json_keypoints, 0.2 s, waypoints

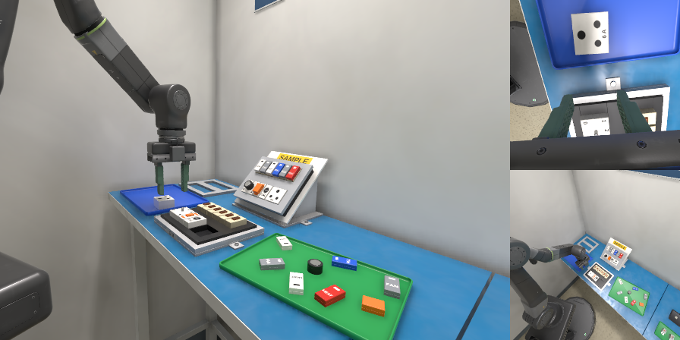R 463 -125 75, 0 0 -100, 88 -47 0, 52. Camera -59 -587 248, 90 40 -17, 41 -91 4
{"arm": {"points": [463.3, -124.7, 195.1, 431.3, -108.2, 75.1, 494.9, -141.9, 75.0]}}

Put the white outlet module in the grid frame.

{"arm": {"points": [488.2, -79.5, 192.4, 456.6, -61.6, 72.5, 519.6, -96.5, 72.3]}}
